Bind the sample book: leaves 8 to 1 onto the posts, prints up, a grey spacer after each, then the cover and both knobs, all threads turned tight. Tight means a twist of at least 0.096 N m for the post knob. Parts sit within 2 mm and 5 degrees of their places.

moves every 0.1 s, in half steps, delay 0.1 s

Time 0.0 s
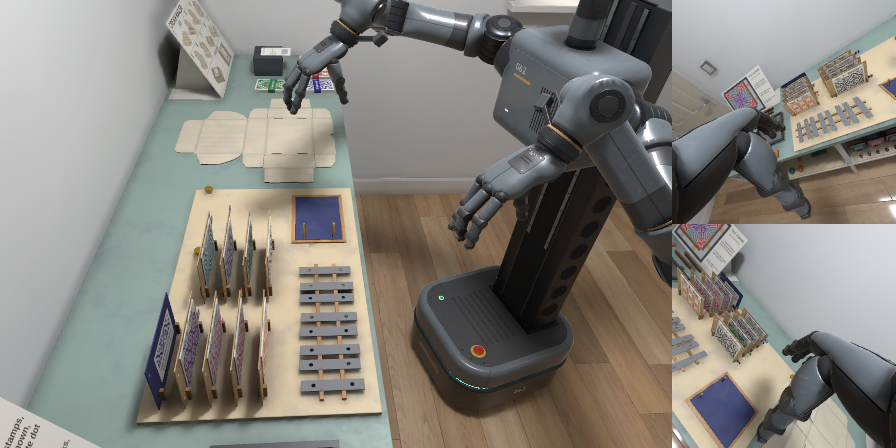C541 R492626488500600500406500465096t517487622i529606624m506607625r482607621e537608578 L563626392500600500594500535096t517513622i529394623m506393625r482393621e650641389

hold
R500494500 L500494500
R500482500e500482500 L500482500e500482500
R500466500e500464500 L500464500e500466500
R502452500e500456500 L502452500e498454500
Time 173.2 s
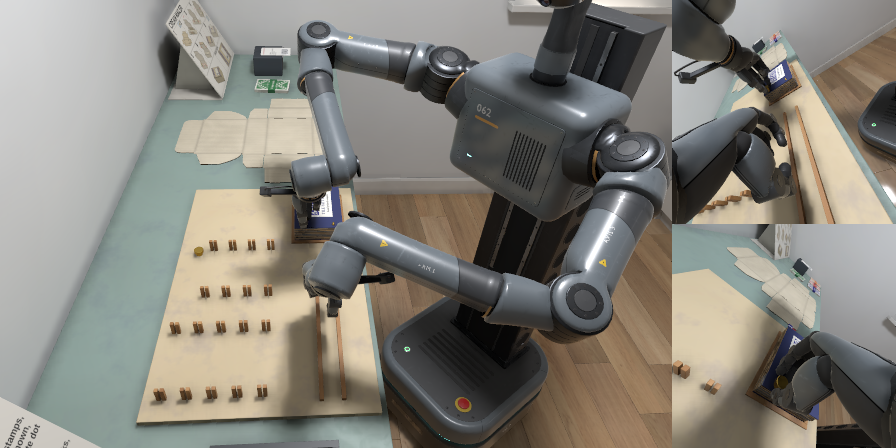C541 R485689465500600502498498600017t517529624i525563625m506562625r487540566e492608520 L501688402501600500527500404012t517474607i526433609m506456574r487460567e591644362

R498502500500564500500t501505499i500498500m500497499
R500500500500594502500t501510498i500496499m500495498r500500497
R500500500500606500500t501514496i499494498m500492497e503494509
R500500502498608500500t501511497m500493497r500500497
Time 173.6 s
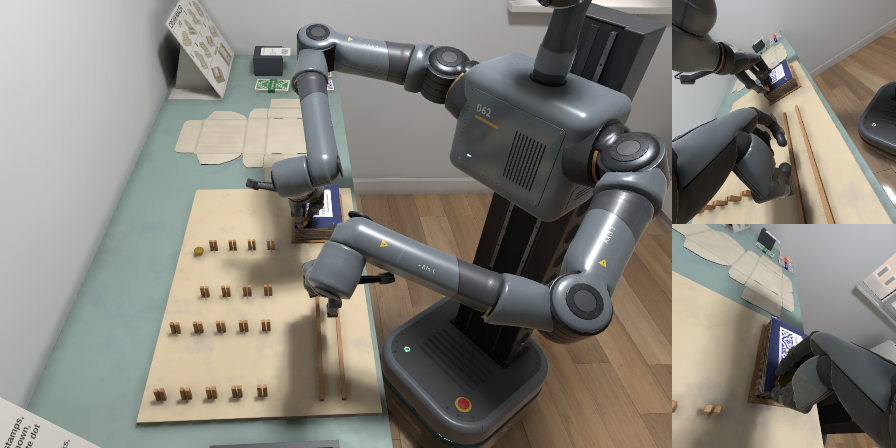C541 R485689465499600502547499588013t517532623i525562625m506562625r487540565e492609520 L501688402501600500527500404012t517474607i526433609m506456574r487460567e591644362

R500498502498608500500i500494498r500500497
R500500502500606500500r500500497
R500500502500606500500t501509498m500494498r500500497
R502500502498606500500i500495499r500500497e528480565
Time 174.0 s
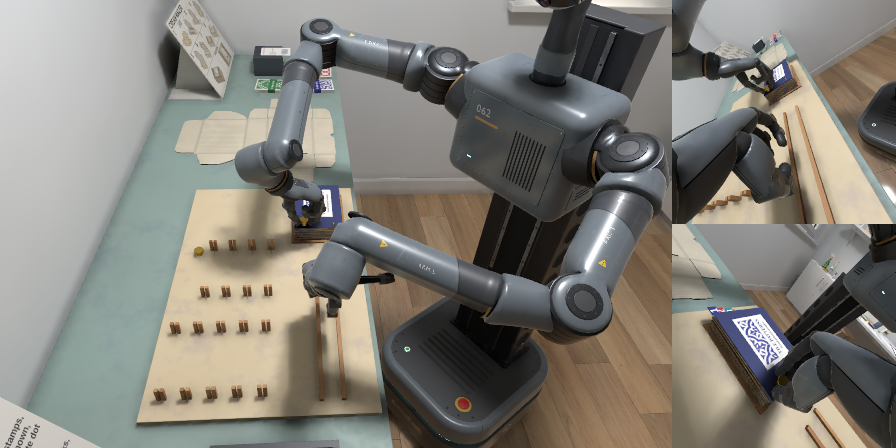C541 R485689465500600502597500526013t517532623i525561624m506561624r487540561e495608530 L501688402501600500527500404012t517474607i526433609m506456574r487460567e591644362

R502500502498608500500t501508498
R500500502500608500500t501508498i500496499m500495498r500501498
R500500502500606500500t501506498i500497499m500496498
R500502502498606502500m500496499r500501499
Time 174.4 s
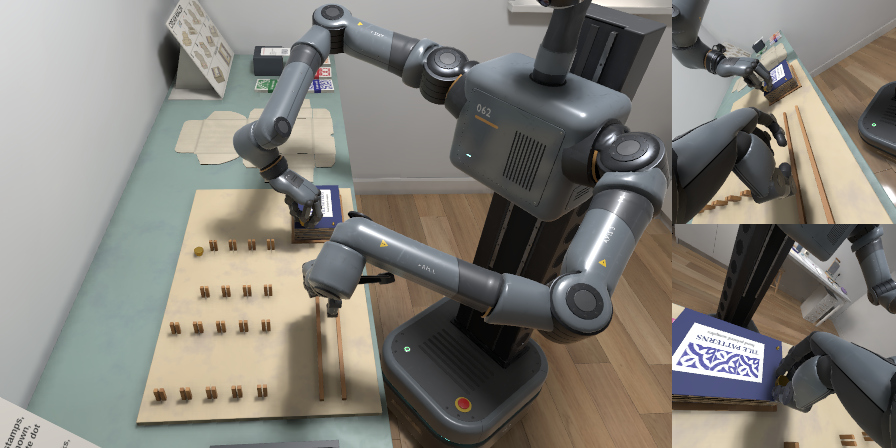C541 R486689466501600502585501447013t517532623i525562625m506561625r487541558e503603545 L501688402501600500527500404012t517474607i526433609m506456574r487460567e591644362

R500502502498608502500t500505499r500501500
R500502502500596502500t500503499i500498499m500497499
R500500500498560502500t500501500i500499500m500499500
R500500500498528502500t500499500i500501500m500501500r500499500
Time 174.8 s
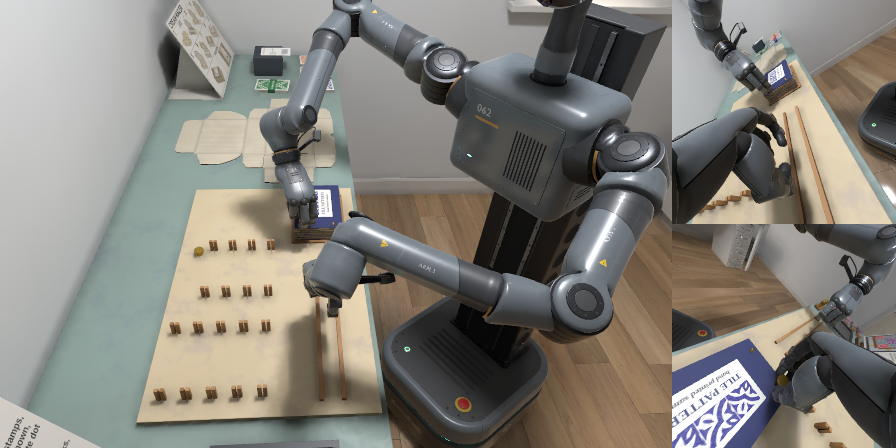C541 R486689465500600501524501403014t517531623i525562625m506562625r487542558e514598556 L501688402501600500527500404012t517474607i526433609m506456574r487460567e591644362

Rt500499500
Rt500498500i500502500m500502500
R502502500500500500500t500497500i500502500m500503500
Rt500496500i500504500m500504500
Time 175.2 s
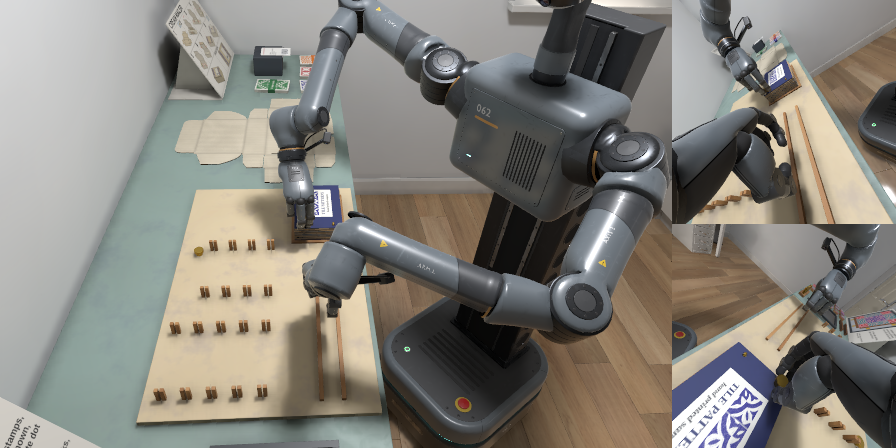C541 R486689466500600500519500402019t517529624i525565625m506564625r487541558e515597557 L501688402501600500527500404012t517474607i526433609m506456574r487460567e591644362

R500500500r500500501
Ri500502500m500502499r500499505
R500500500500496500500r500499506
R502500500500488500500r500499506
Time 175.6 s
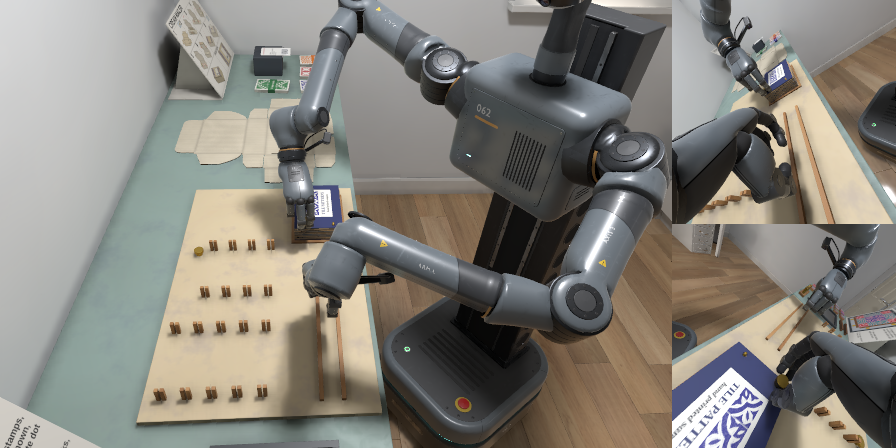C541 R486689466500600500520500402025t517526623i525568625m506567624r487540562e514598556 L501688402501600500527500404012t517474607i526433609m506456574r487460567e591644362

R500500500502466500500r500500504
R500498500502430500500
R498498498500402500500e445516442
R498498498498392498500r500500501
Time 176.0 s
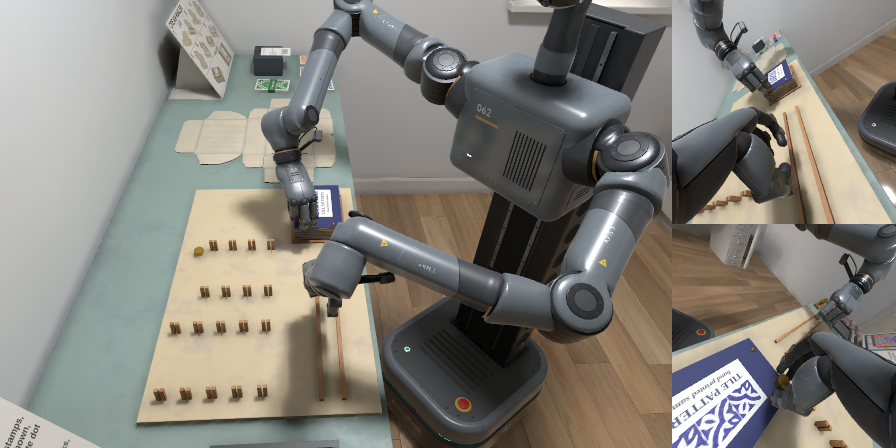C541 R486689466500600501563501422025t517526623i525568625m506567624r487540566e507600550 L501688402501600500527500404012t517474607i526433609m506456574r487460567e591644362

R498498498500390498500
R500500498502392500500
R500500498502392500500
R500500498502392500500e465520427
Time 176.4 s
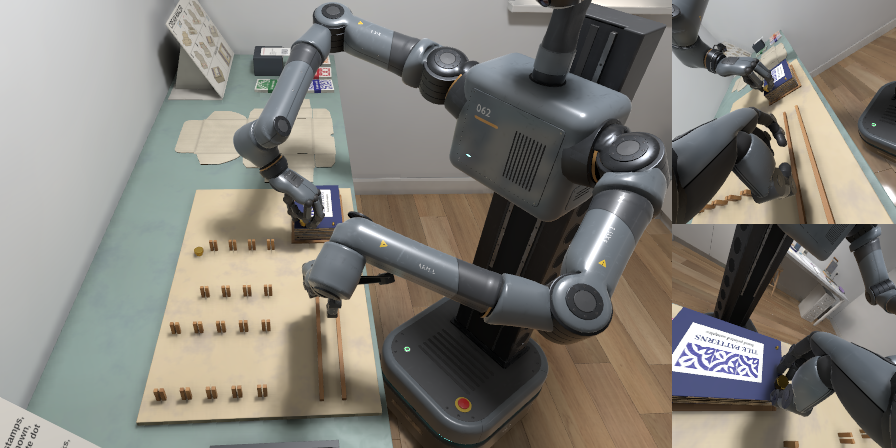C541 R485689465500600500600500493025t517526623i525568625m506567624r487540567e497606534 L501688402501600500527500404012t517474607i526433609m506456574r487460567e591644362

R498500498502392500500
R498500498502392500500
R500500500502392502500e486504451
R500500500502392502500
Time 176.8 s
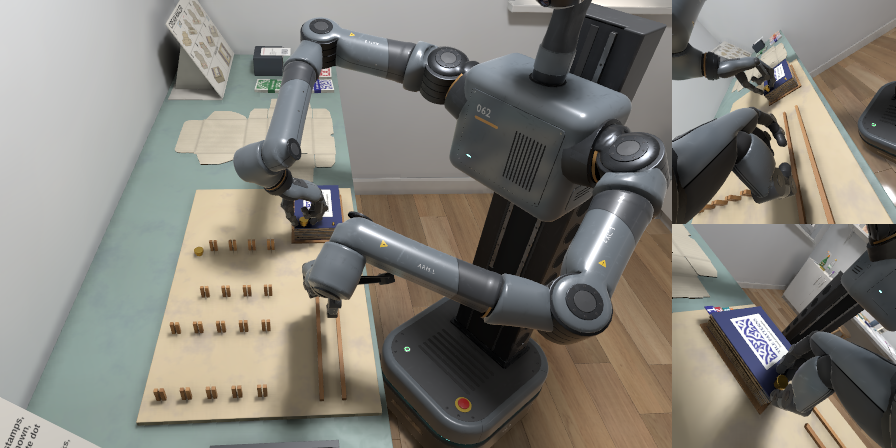C541 R485689465501600501574499568025t517526623i525568625m506567624r487540567e492608522 L501688402501600500527500404012t517474607i526433609m506456574r487460567e591644362

R500498498502392502500
R502500498500392502500
R502500498500408500500t500505500i499494500m500496500e500494498
R502500500502444500500
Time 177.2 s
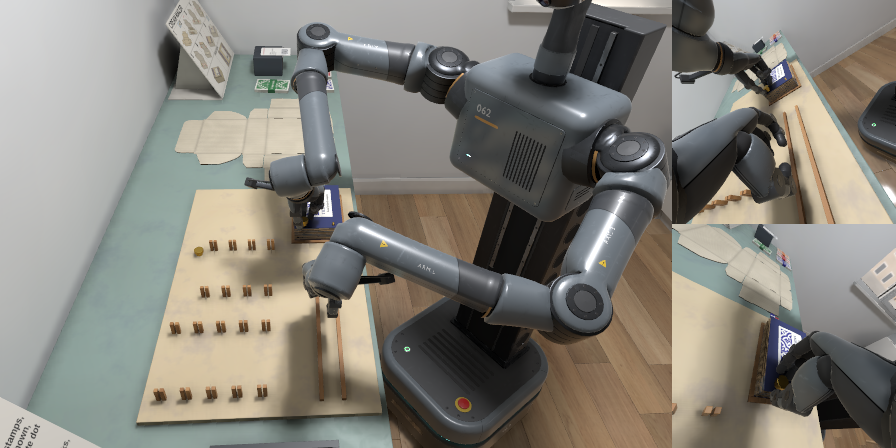C541 R485689464500600501513499599024t517526623i525568625m506567624r487540567e491608520 L501688402501600500527500404012t517474607i526433609m506456574r487460567e591644362

R500500500502478502500i499494500m500496500
R500502500500502502500t500501500i500498499m500500501
R500502500500532502500t500504499i500497499m500499500r500500499
R500500502500572500500t500505499i500496499m500498499r500500497
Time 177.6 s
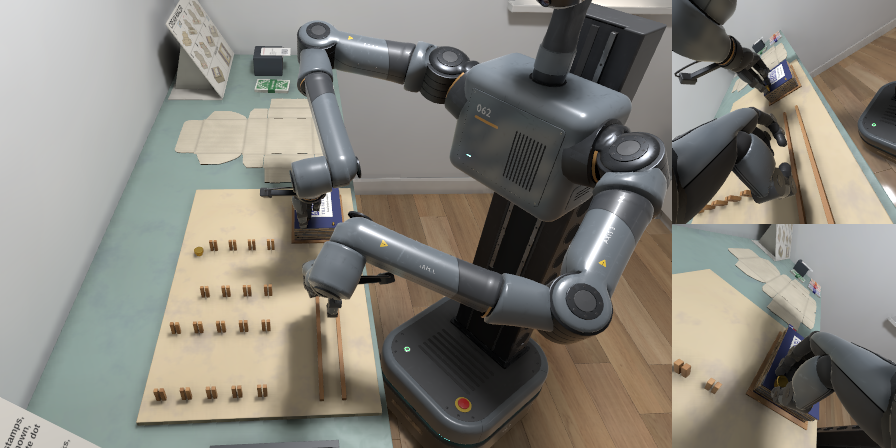C541 R485689465499600501507499600016t517531624i525562625m506564625r487540566e491608520 L501688402501600500527500404012t517474607i526433609m506456574r487460567e591644362

R500500502500598500500t501506498
R500500502500606500500r500500497e502498511
R500500502498606500500t502506498r500500497
R500500502498608500500t502507498i500496498m500498499r500500497
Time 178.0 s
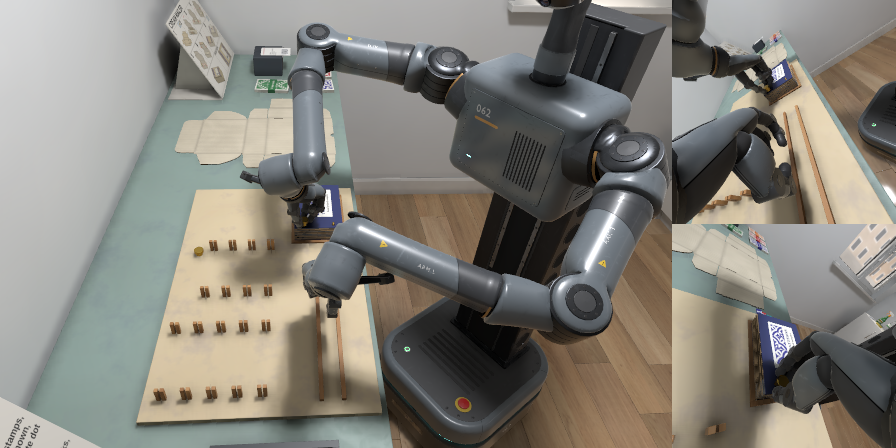C541 R485689465499600501574500567014t516532623i525562625m506562624r487540562e492609522 L501688402501600500527500404012t517474607i526433609m506456574r487460567e591644362

R502500502500608500500t502509498i500494498m500497499r500500497
R502500502500606500500t502510497r500500497e520482552
R500500502498606500500t502512496i499494498m500497498
R502500502498606500500t502512497r500501498
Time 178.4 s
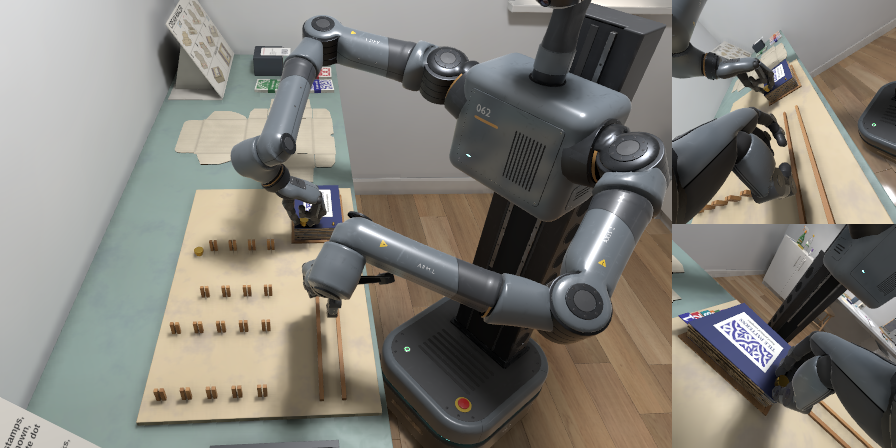C541 R485689465500600501600500491013t517533623i525562624m506562623r487540559e496606534 L501689402501600500527500404012t517474607i526433609m506456574r487460567e591644362

R502500502498606500500i499492498m500495499
R502500502500606500500r500501499
R502500500500608500500
R502502502500608502500m500496498r500501499
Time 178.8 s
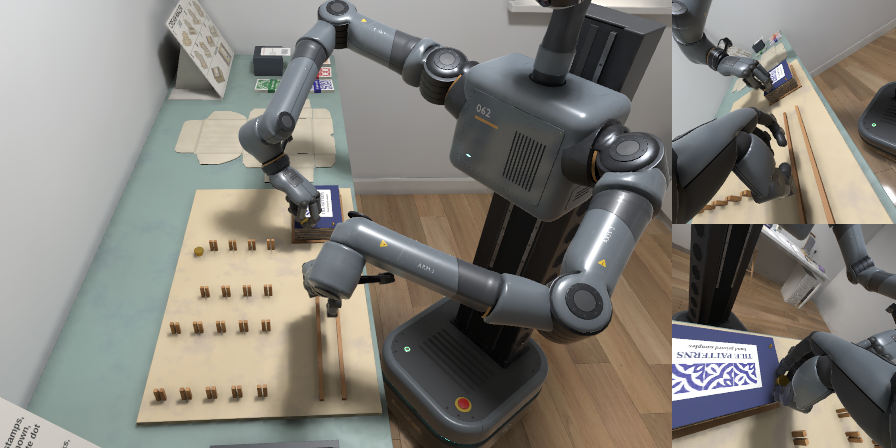C541 R486689466501600502569501428012t516533623i525562625m506561624r487541557e507601549 L501688402501600500527500404012t517474607i526433609m506456574r487460567e591644362

R502502502498590502500t501506498i500496499m500498499
R500502500498554502500t500501500i500499500m500499500r500499500
R500502500t500499500i500501500m500501500r500499501
R500500500500496502500t500499500i500502500m500502500
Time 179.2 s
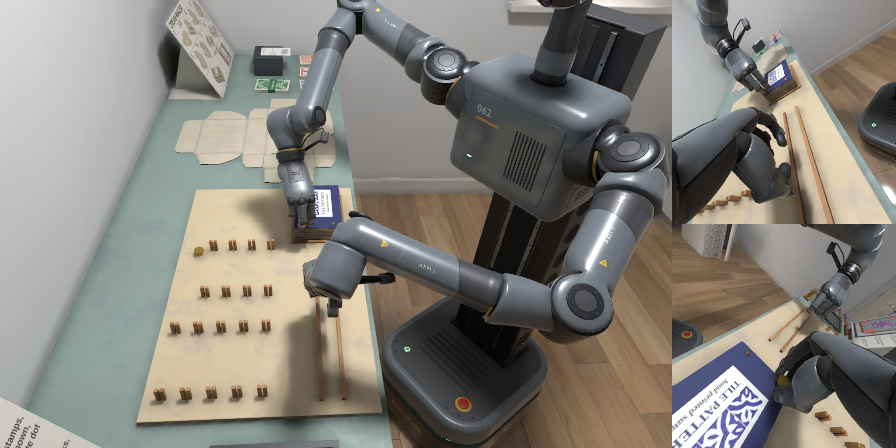C541 R486689465501600501521501402014t516532623i525562625m506562624r487541557e514598556 L501688402501600500527500404012t517474607i526433609m506456574r487460567e591644362

R500500502500468500500t500498500i500502500m500502500
R498500502500428500500t500497500i500503500m500503500
R498500498500402500500i500503500m500504500e444520444
R498500498500392500500
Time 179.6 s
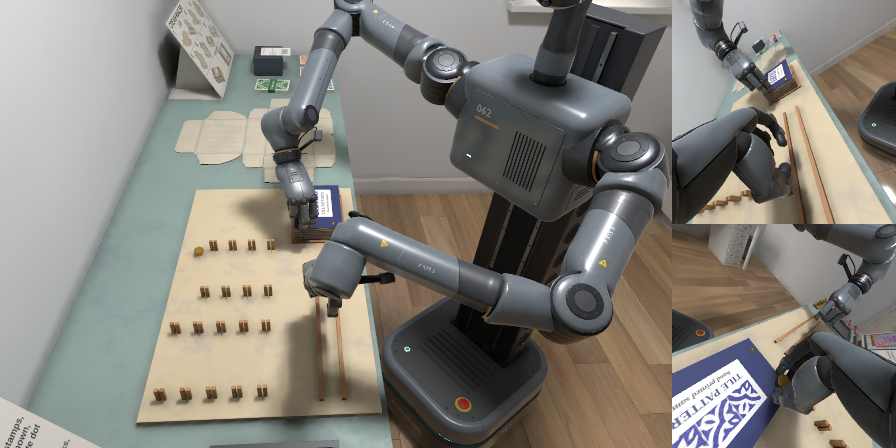C541 R485689466500600501554501416020t516529623i525566625m506565624r487541558e507601550 L501688402501600500527500404012t517474607i526433609m506456574r487460567e591644362

R500498498500390500500t500499500m500501500r500500503
R502500498502390498500t501498500r500499505
R500500498502392500500r500499506e458518424
R498500498502392500500r500500505
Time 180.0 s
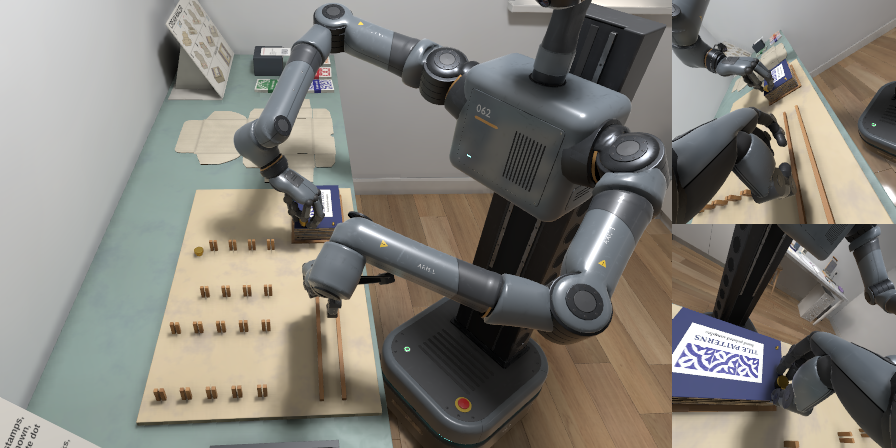C541 R485689465501600500600499492024t517527623i525567625m506567624r487540562e497606535 L501688402501600500527500404012t517474607i526433609m506456574r487460567e591644362

R498498498502392502500r500500504
R500500498502390502500
R500500498502390502500e486504451
R500500498502392502500
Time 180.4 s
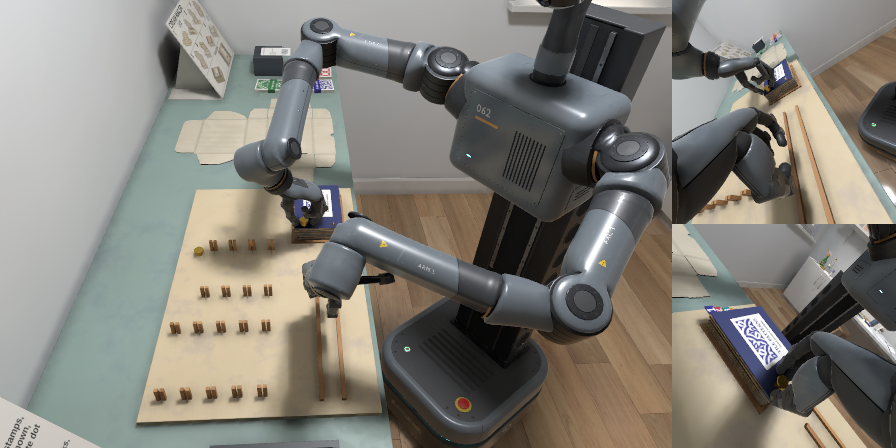C541 R485689465501600500573500568024t517526623i525567625m506567624r487540566e492609523 L501688402501600500527500404012t517474607i526433609m506456574r487460567e591644362

R500498498502392502500
R500500498502392502500
R500502498502408502500t500504500i499493499m500496500e499498494
R502500500502444502500
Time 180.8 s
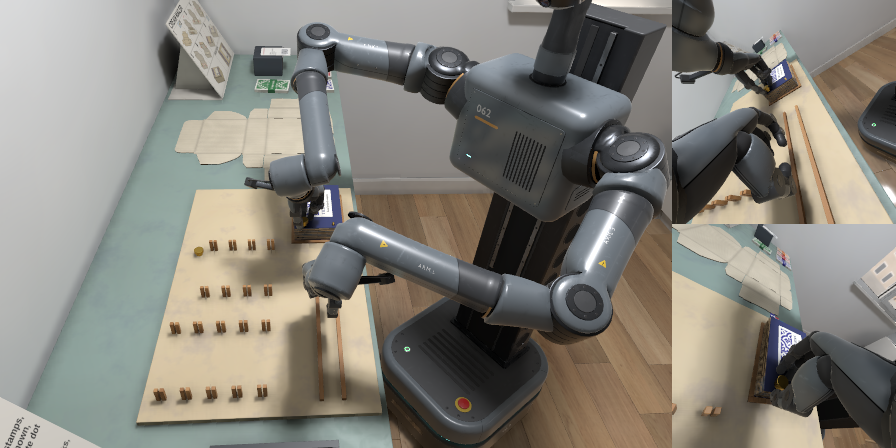C541 R485689465500600501513499599024t517527623i525567625m506567624r487540566e491609520 L501688402501600500527500404012t517474607i526433609m506456574r487460567e591644362

R502500500500478502500m500496500
R500500500500502500500t500503500i500501500m500496500
R500500500500532500500t500499500i500499500m500501500
R500500500500570500500t500503499i500497499m500499499r500500499
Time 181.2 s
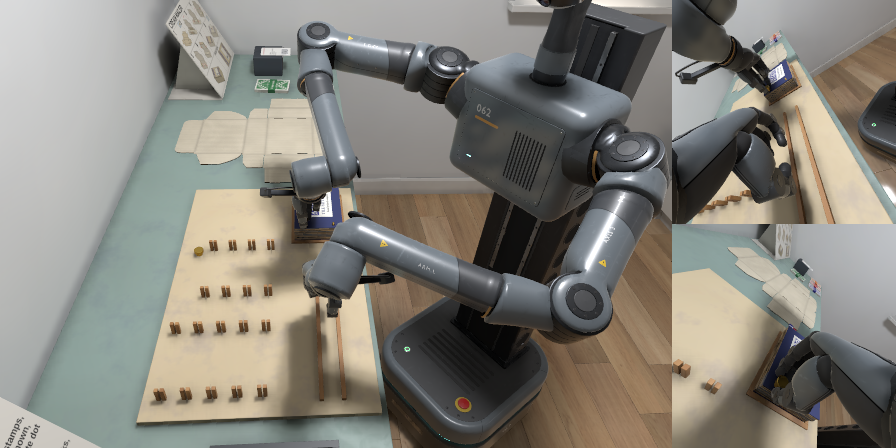C541 R485689465500600501507499600016t517530623i525563625m506562624r487540566e491609520 L501688402501600500527500404012t517474607i526433609m506456574r487460567e591644362

R498500500500596500500t501506498i500496499r500500497e500500500
R500500502500606500500t501507498i500496499m500497499
R500500500500608500500t501507498i500496499m500497499r500500497
R502500502500608500500t501508498i500495498m500496498r500500497
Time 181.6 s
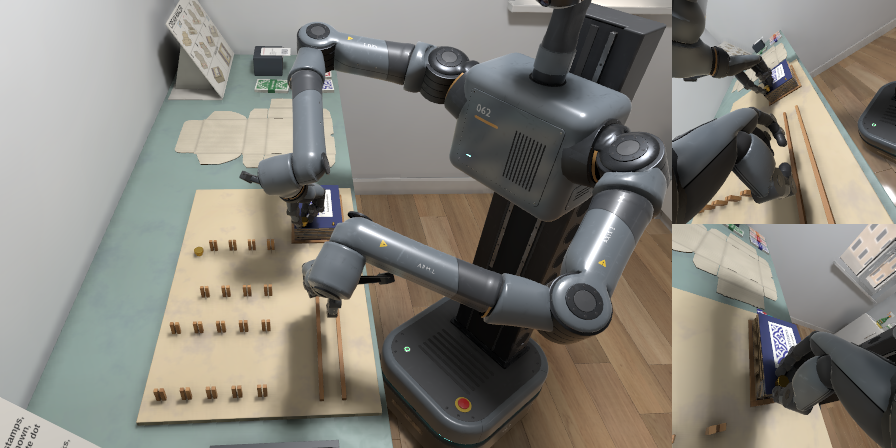C541 R485689465500600501567499574013t517532623i525561624m506562624r487540564e492609522 L501688402501600500527500404012t517474607i526433609m506456574r487460567e591644362

R502500502500606500500t501509497i500494498r500500497e516488549
R500500502498606500500t501511497i499494498m500495498r500500497
R500500500498608500500m500496499r500500497
R502500500500606500500
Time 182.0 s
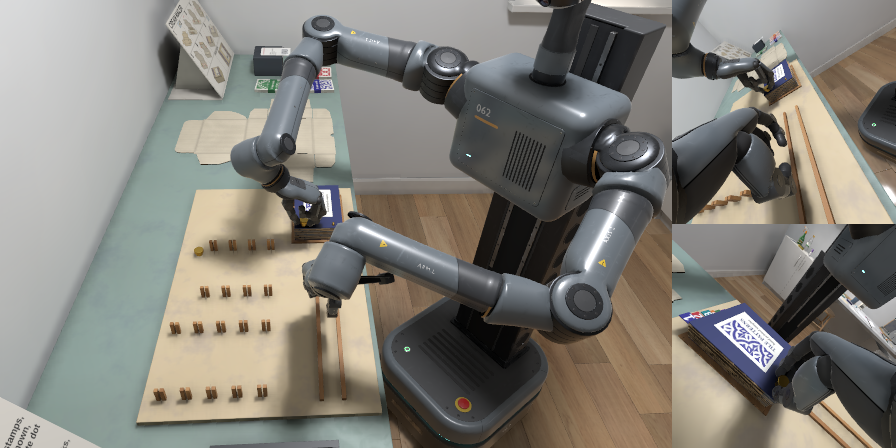C541 R485689465500600501600500501012t517532622i525561624m506562623r487540560e497607535 L501688402501600500527500404012t517474607i526433609m506456574r487460567e591644362

R502500502500606500500r500501498e542470568
R500500502498606500500
R500502500498608502500
R500502502500608502500t502510497r500501499
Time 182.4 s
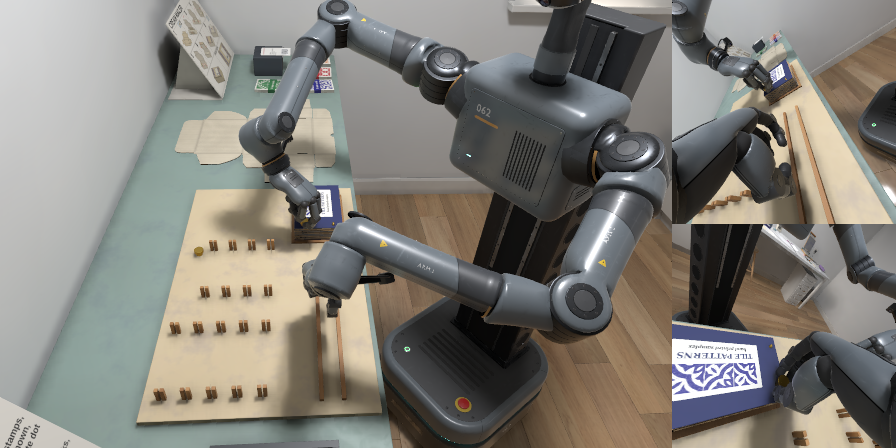C541 R486689466500600501569501428012t516533622i525561624m506562624r487541557e507600550 L501688402501600500527500404012t517474607i526433609m506456574r487460567e591644362

R500502502498590500500t501505499i500496499m500497499
R500502500498554500500t500501500i500499500m500499500r500500501
R500500500500524500500t500499500i500501500m500501500r500499501
Rt500499500i500502500m500502500
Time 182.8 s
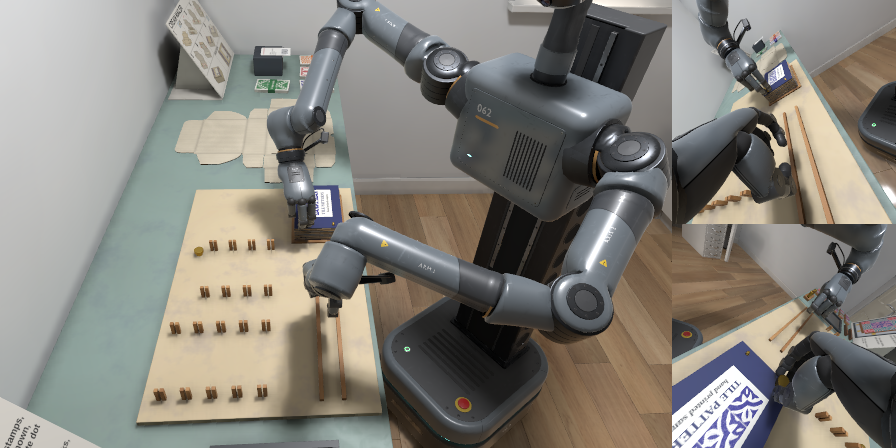C541 R486689465501600501519501402014t516531623i525562624m506563624r487541558e514597556 L501688402501600500527500404012t517474607i526433609m506456574r487460567e591644362

Rt500498500i500502500m500502500
Rt500498500i500502500m500502500
R500502500
hold
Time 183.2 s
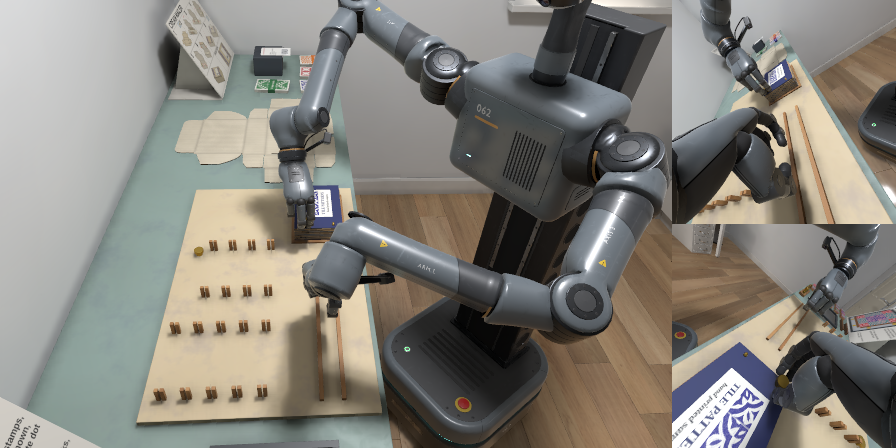C541 R486690466500600501519501402019t516529623i525565624m506565624r487541558e514597556 L501688402501600500527500404012t517474607i526433609m506456574r487460567e591644362

Rt500499500i500502500m500501500r500500503
Rt500498500m500502500r500499505
R500500500i500502500r500499506
Rt501498501r500500505
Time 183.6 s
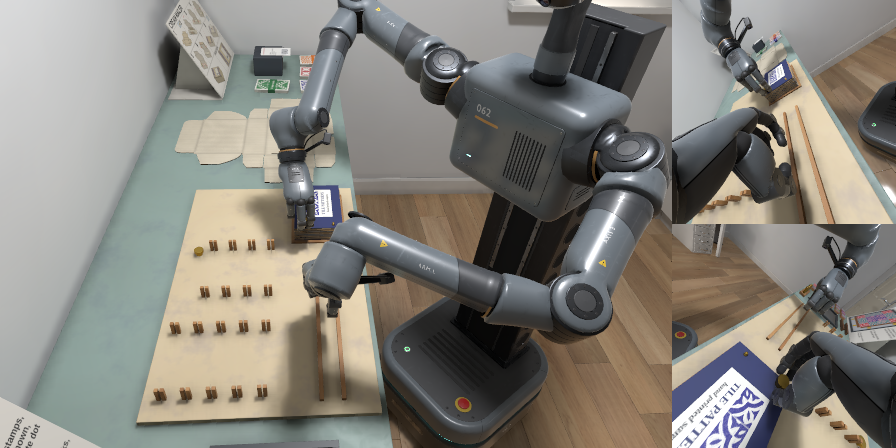C541 R486690466500600501519501402022t516528623i525567624m506567624r487540563e514598556 L501688402501600500527500404012t517474607i526433609m506456574r487460567e591644362

Rr500500504
hold
Rr500500501
R500498500500492500500m500500501
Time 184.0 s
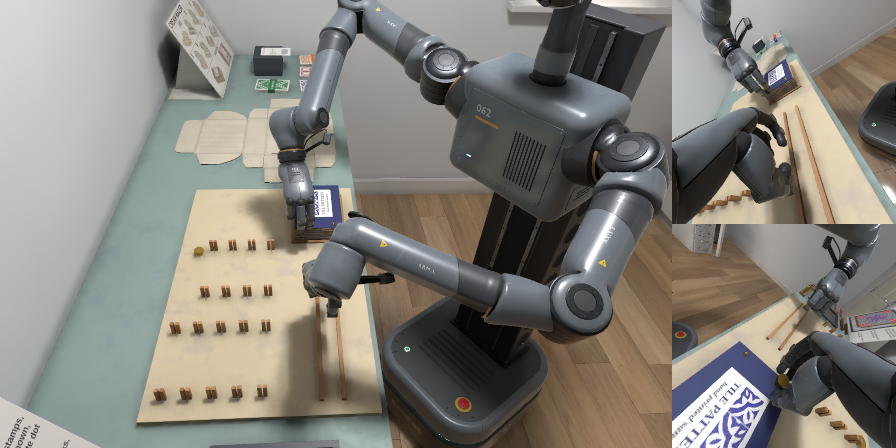C541 R486690466500600501520501402024t517526624i525567624m506567624r487540566e514598556 L501688402501600500527500404012t517474607i526433609m506456574r487460567e591644362

R500496500500480500500
R500498500500448500500
R498500500500414500500
R498498498500396500500e441526438
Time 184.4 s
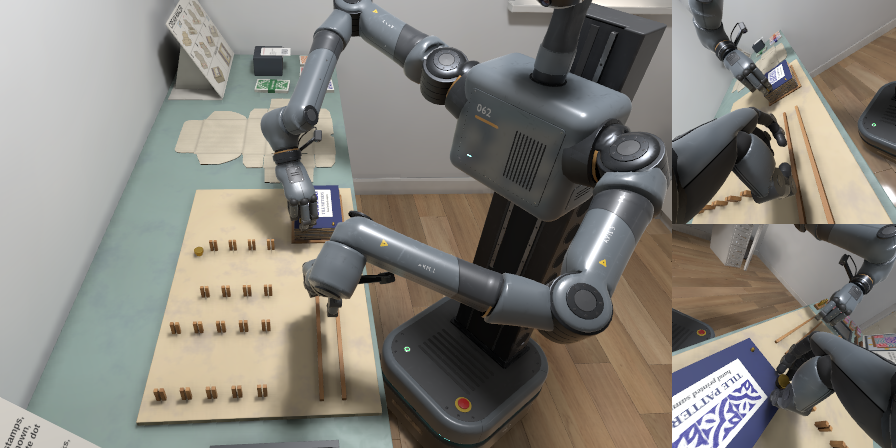C541 R486689466500600501563501422024t517526624i525567624m506567625r487540566e509600551 L501688402501600500527500404012t517474607i526433609m506456574r487460567e591644362

R499498496500392500500
R500498498500392500500
R500500498502390498500e454524423
R498500498502390500500
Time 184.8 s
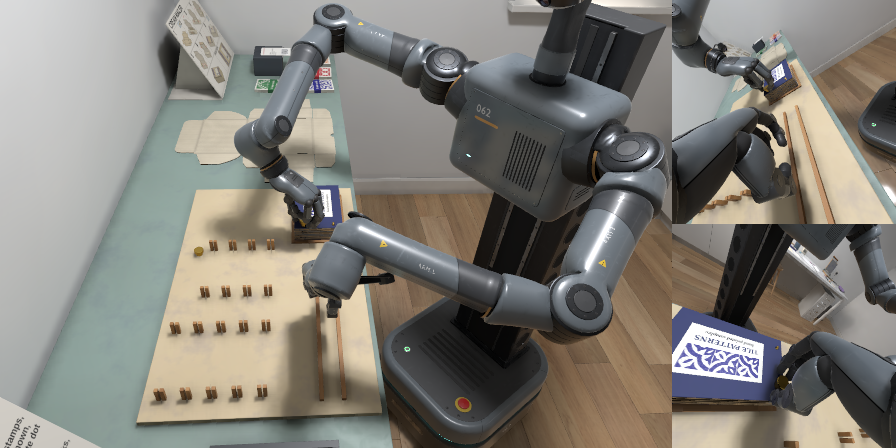C541 R485689465500600500600500493024t517526624i525567624m506567625r487540566e497606536 L501688402501600500527500404012t517474607i526433609m506456574r487460567e591644362

R498500498502392500500
R500500498502392500500e478512440
R500498498502392502500
R500498498502392502500
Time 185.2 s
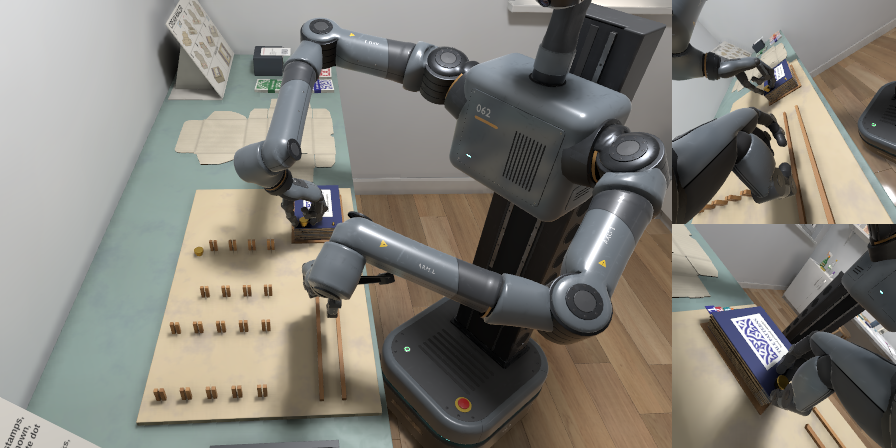C541 R485689465500600500574500568024t517526624i525567624m506567625r487540566e492609524 L501688402501600500527500404012t517474607i526433609m506456574r487460567e591644362

R500500498502392502500e493502470
R500502498502392502500
R502502498502396500500t500503500i500499500m500497500
R502500498502426500500t500505500i500496500m500494500e500494500
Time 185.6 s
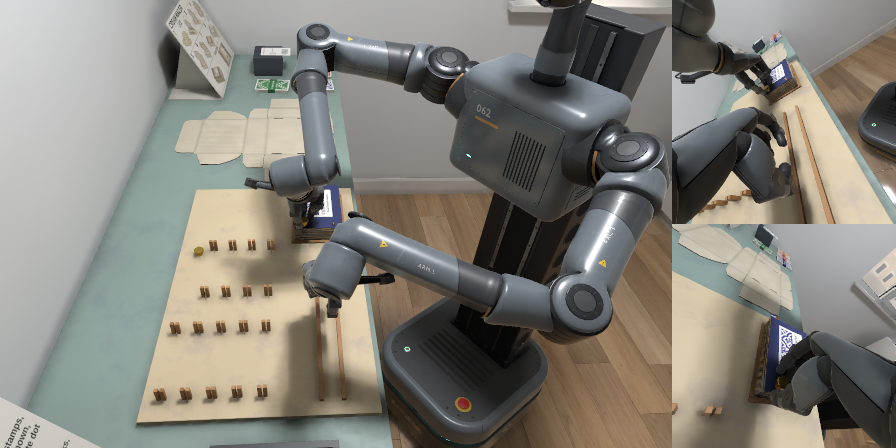C541 R485689465500600502506498600022t517528624i525567624m506566625r487540566e491609520 L501688402501600500527500404012t517474607i526433609m506456574r487460567e591644362

R502500500500462502500t500505500
R500500500500492502500t500504500i500496500
R500500500500514500500t500502499i500499500m500498499
R500500500500552500500t500507498i500498499m500496498r500501499
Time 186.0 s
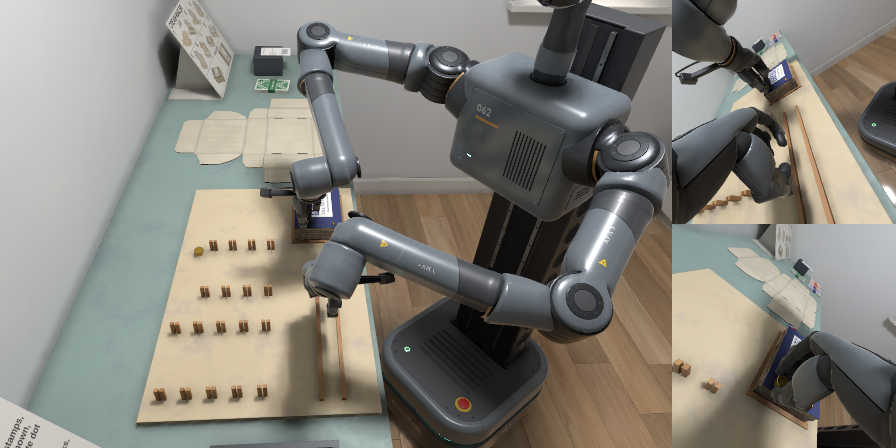C541 R485689465500600501501499600015t517531624i525563625m506562625r487540566e491609520 L501688402501600500527500404012t517474607i526433609m506456574r487460567e591644362

R500502502500588500500t501512496i500496498m500494497r500500497
R498500502500604500500i500495499e501498504
R498500502500608500500t502512497i500495499m500494498r500500497
R500500502500608500500t502512497r500500497
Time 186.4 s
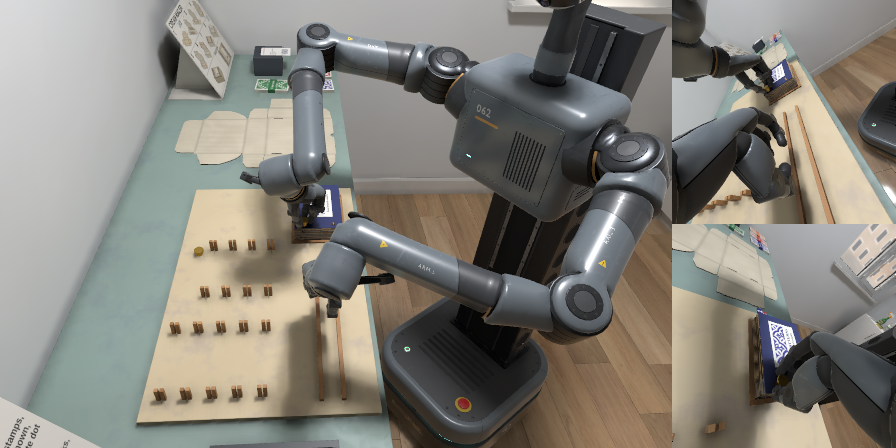C541 R485689465500600501574499567012t517533623i525563624m506561624r487540563e492609521 L501688402501600500527500404012t517474607i526433609m506456574r487460567e591644362

R499500504500608500500r500500497
R499500504500608500500t502511497r500500497e519488556
R501500504498608500500t502510497m500495498r500500497
R502500502498610500500t502509497i500496499
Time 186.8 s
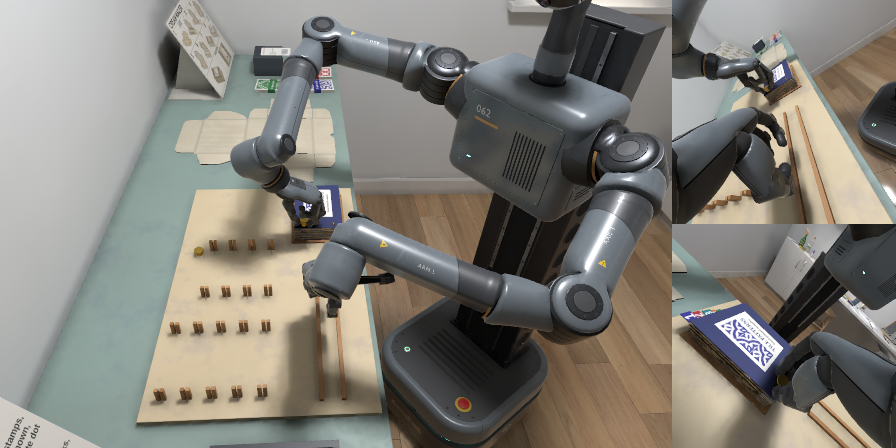C541 R485689465500600501600500502012t517533623i525563624m506561624r487540559e496607532 L501688402501600500527500404012t517474607i526433609m506456574r487460567e591644362

R502502502500608500500m500496499r500501498
R501502504500608500500t501508498i500497499e545466568
R501502504498610500500t501509498r500501499
R502502502498608500500i500496499r500501499
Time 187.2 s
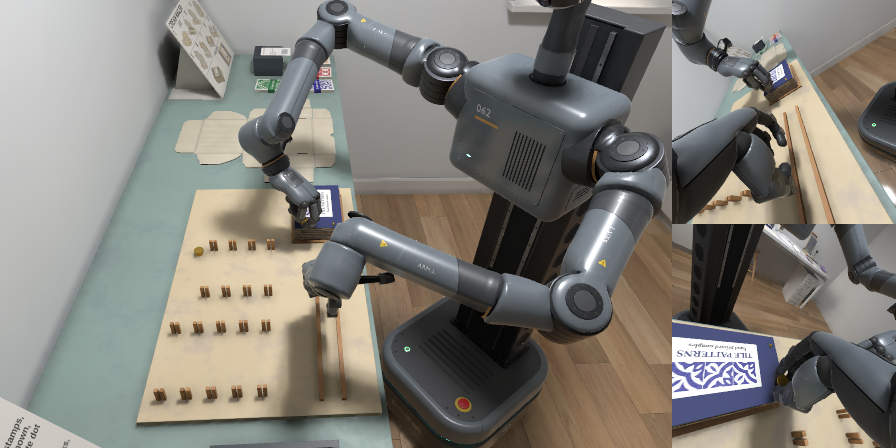C541 R485690465500600501570501428013t517532623i525563624m506561625r487541557e505601547 L501688402501600500527500404012t517474607i526433609m506456574r487460567e591644362

R501502504500604500500t501507498i500497499m500497498
R502502502498574500500t501503499i500499499m500499499
R502502500498538502500t500499500i500500499m500499500r500499501
R502500500498508502500t500498500i500501500m500501500
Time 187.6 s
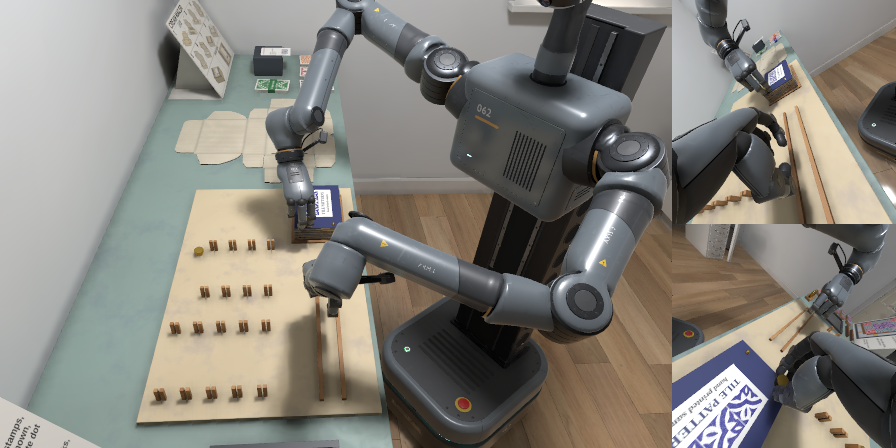C541 R486690466500600501522501402014t517532623i525564624m506562624r487542557e514598556 L501688402501600500527500404012t517474607i526433609m506456574r487460567e591644362

R502498500500486500500t500498500i500502500m500502500
R500500502502450500500t500498500i500503501m500503500
R498500502500414500500t500497500i500503500m500503500
R498498498500396498500i500501500m500503500
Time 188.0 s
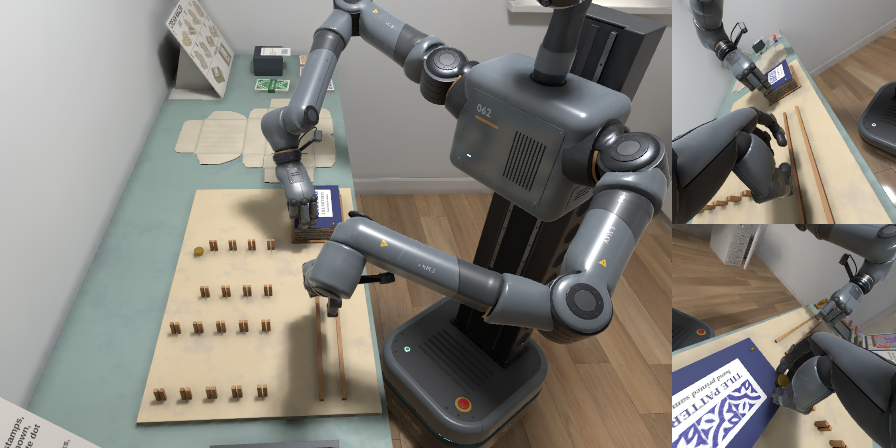C541 R486689466500600501555501416020t516529623i525567624m506565625r487541558e509600551 L501688402501600500527500404012t517474607i526433609m506456574r487460567e591644362

R499498496500392498500e443524430
R500500498500392500500t500499500m500502500r500500502
R500498498502392500500t500499500r500499505
R500498498502392500500i500501500r500499506
